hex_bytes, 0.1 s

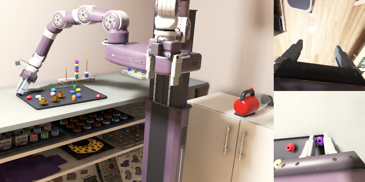R -622 504 1710, -40 84 -37, -68 0 73, 27. L 93 226 997, 0 100 0, 69 0 -73, 94. Base. Camera 534, 1 26 96, 100 -5 0

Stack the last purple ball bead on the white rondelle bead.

800800800800800800CB5800800800800800800000800800800
